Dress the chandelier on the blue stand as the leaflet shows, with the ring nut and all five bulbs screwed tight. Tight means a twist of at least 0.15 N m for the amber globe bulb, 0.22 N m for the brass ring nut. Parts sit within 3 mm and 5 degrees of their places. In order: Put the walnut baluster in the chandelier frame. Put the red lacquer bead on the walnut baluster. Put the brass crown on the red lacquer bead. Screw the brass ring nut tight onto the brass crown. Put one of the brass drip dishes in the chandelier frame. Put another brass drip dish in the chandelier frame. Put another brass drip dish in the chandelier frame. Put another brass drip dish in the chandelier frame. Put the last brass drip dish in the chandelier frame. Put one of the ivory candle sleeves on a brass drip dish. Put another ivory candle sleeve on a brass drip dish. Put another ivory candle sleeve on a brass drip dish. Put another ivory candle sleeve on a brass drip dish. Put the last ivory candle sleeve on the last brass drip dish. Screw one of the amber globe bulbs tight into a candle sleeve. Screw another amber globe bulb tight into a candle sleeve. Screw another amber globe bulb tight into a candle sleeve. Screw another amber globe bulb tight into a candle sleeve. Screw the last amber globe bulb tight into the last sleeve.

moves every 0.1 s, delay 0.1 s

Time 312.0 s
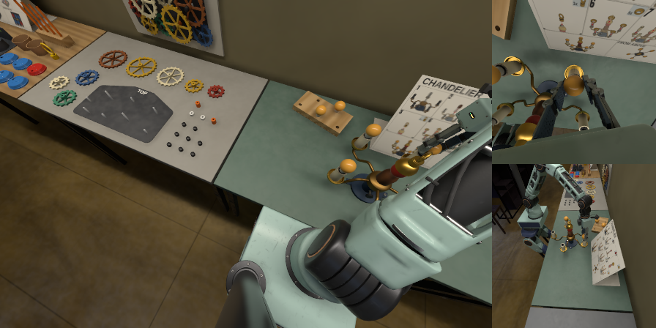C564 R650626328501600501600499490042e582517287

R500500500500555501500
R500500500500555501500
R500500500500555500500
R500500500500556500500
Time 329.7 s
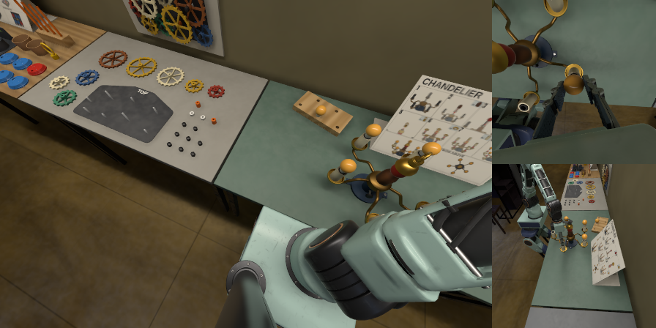C564 R647624283501600500599499485043e576505265

R502502501500556501500
R502502501500556500500
R503502501500556500500
R503502501500556500500
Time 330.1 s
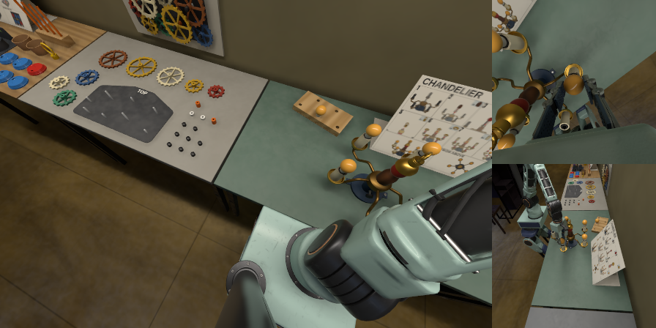C564 R647624283500600500563500423043e575506271

R503502500500556500500
R503502500500556500500
R503502500500555499500
R503502500500556499500
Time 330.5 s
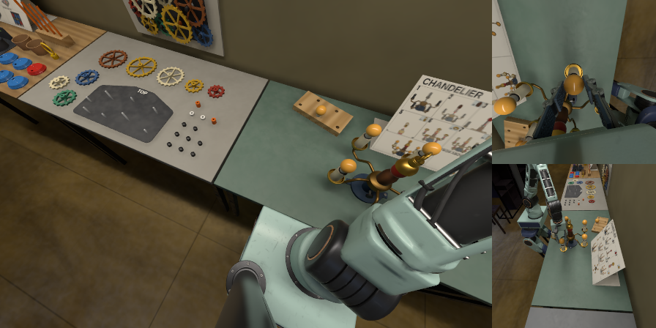C564 R647624283499600500475500403043e574507276

R503502500500556500500
R503502499499557500500e497509521
R503502499499556500500
R503502499499555500500
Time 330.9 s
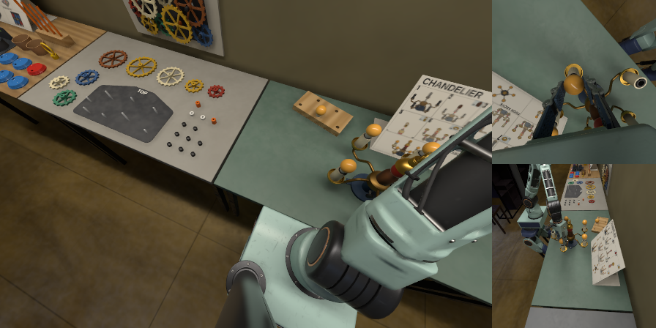C564 R647624283500600501411500453043e572509282

R503502499499556500500
R503502499499556500500
R502502499499555501500
R502502499499555501500e499518527
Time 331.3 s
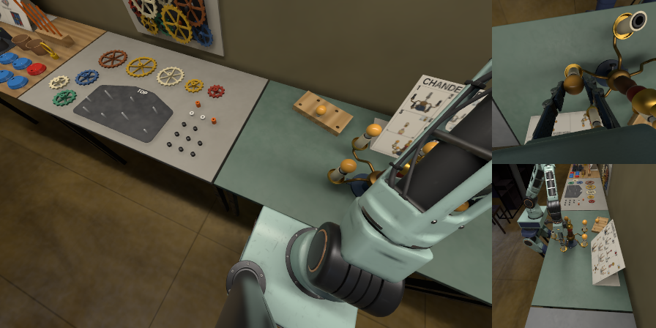C564 R647624283500600501406500534043e570513291

R502502499499556501500
R502502499500556500500
R502502499500556500500
R502502499500556500500
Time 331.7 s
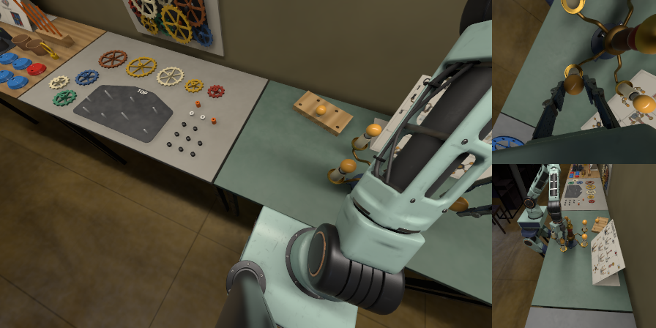C564 R647624283500600500462500592043e569520301

R502502500500553500500
R502502500500534500500
R502502500500512500500
hold
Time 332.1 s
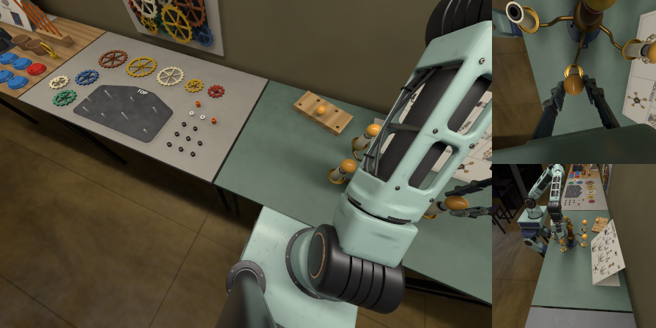C564 R647625283500600500521500598043e568527308

hold
R502502500500500500513
hold
hold
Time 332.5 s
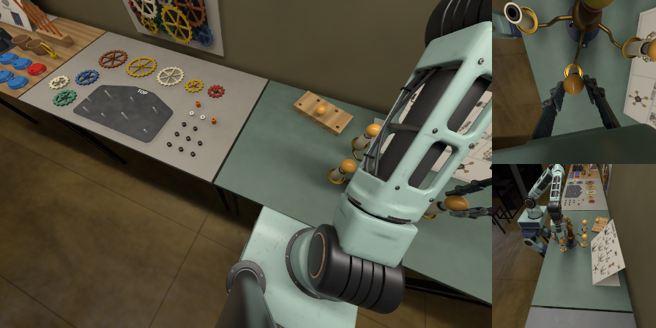C564 R647625283500600500521500598050e568527308

hold
hold
hold
R500500500500477500500
R500500500500453500500
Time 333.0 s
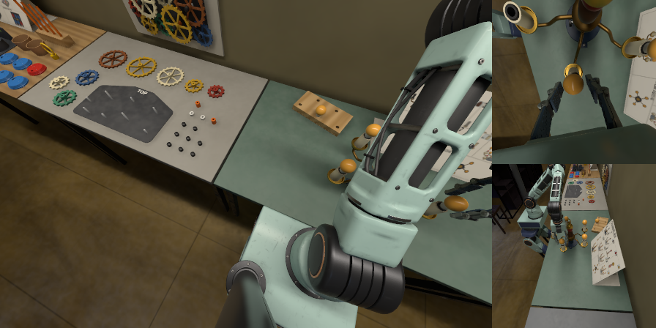C564 R647625283500600500521500598056e568527308

R500499499500445500500e501483482
R500500500500445500500
R500500501500445499500
R500500500501445499500
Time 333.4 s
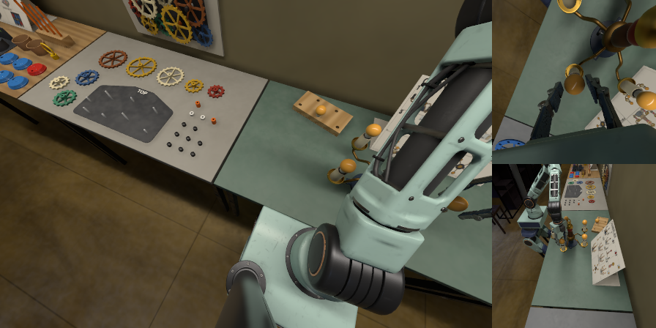C564 R647625283500600500448500586056e569520301

R499500500500445500500
R500500500500445500500
R500500500500444500500
R500499500500445500500
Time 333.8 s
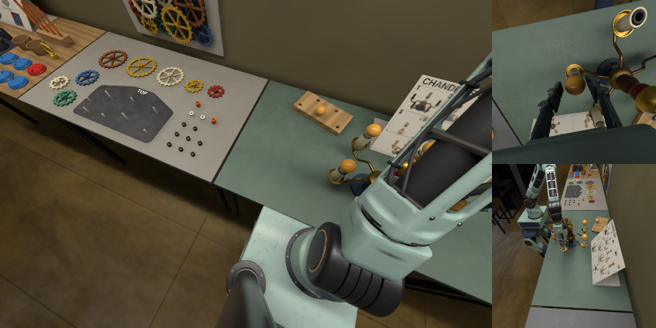C564 R647625283500600500402500519056e571513291

R500499500501445500500
R500500500501446500500
R500501500500445500500
R499500500500445500500
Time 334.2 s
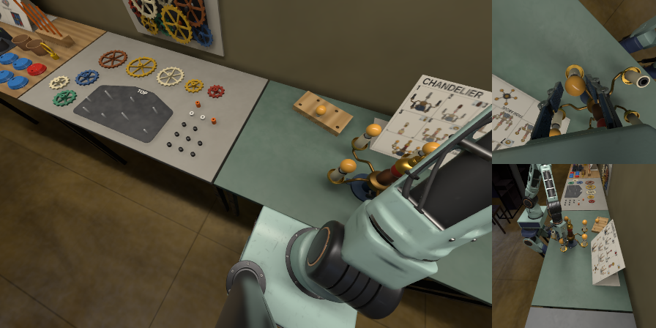C564 R647625283500600500420500439056e573509282

R500500500501445500500
R500500500501446500500
R500500500500445500500e502497490
R499500500500445499500
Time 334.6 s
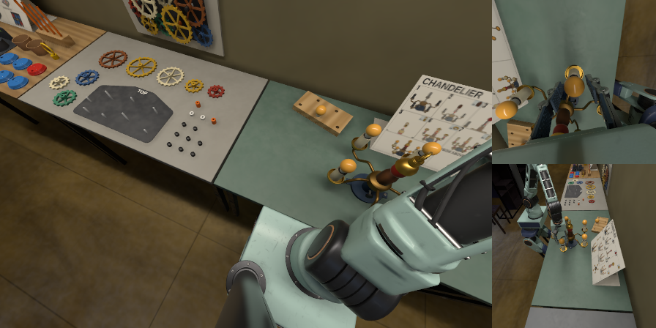C564 R647625283500600500492500400056e574507275

R500500500500445500500
R500500500500445500500
R500500500501445500500
R500500500501444500500
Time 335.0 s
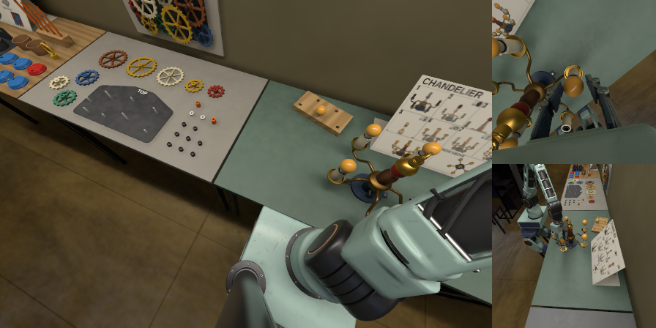C564 R647625283500600500568500427056e575506270

R500500500500445500500
R500500500500445500500
R500500500500445500500
R500500500501445500500
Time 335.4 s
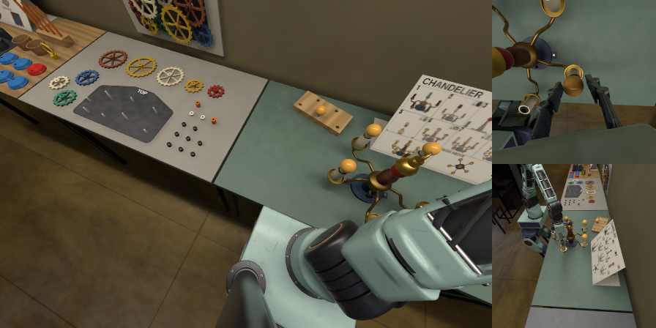C564 R647625283500600500600500492056e577505265

R500500500501445500500
R500500500500446499500
R500500500500445499500
R500500500500449500500
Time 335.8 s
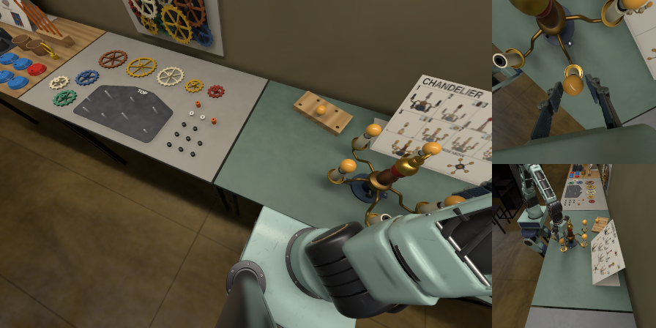C564 R647625283500600500565500576056e578505261

R500500500500468500500
R500500500501488500500
hold
hold
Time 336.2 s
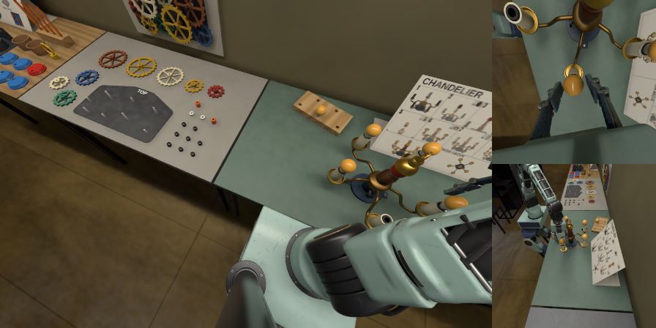C564 R647625283500600500521500598056e579505259

R500500500500501500483
hold
hold
hold
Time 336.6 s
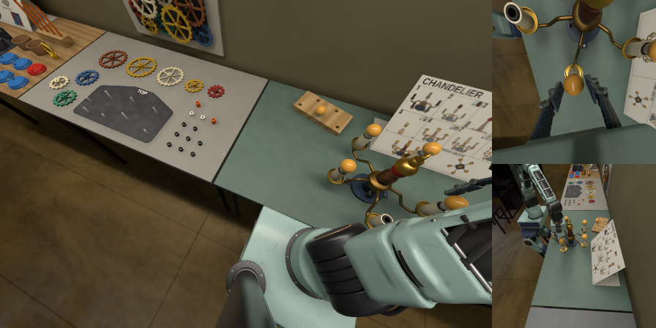C564 R647625283500600500521499598048e579505259

hold
hold
R500500500500504500494
R500500500500523500500
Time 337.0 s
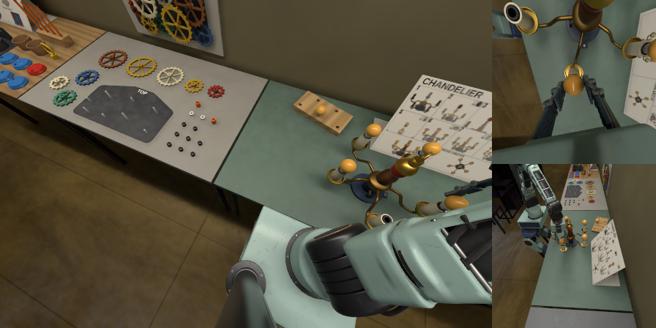C564 R647625283500600500522499597043e579505259

R500500501499544500500
R500500501499554501500
R500500501500556501500e497501513
R500500501499554501500
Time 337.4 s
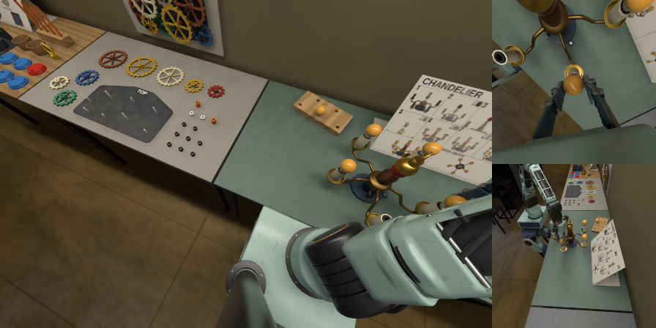C564 R647625283500600501577499564043e578505261

R500500501499554501500
R501500502499555501500
R501500502500556501500
R501500502500556501500
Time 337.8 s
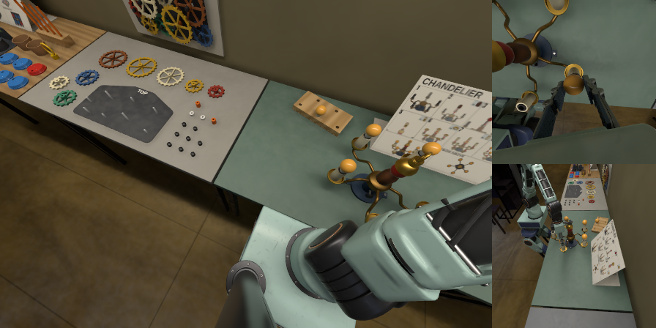C564 R647625282501600500599499487043e576505266

R502500502500556501500
R502500502500556501500
R502500501501556500500
R502500501501555500500
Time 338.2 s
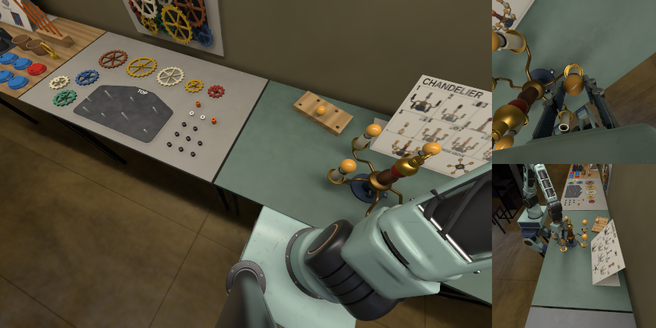C564 R647625283500600499556499417043e575506271

R503500501500555500500
R503500501500555500500
R503500500500555499500e496505516
R503500500500555499500
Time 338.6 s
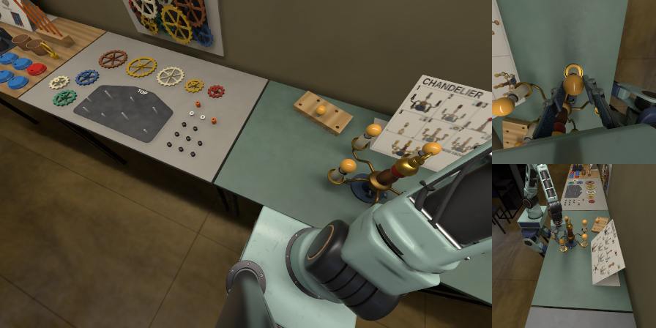C564 R646625283499600500476500403043e574507276

R503500500500555499500
R502500499500555500500
R502500499499556500500
R502500499499556500500
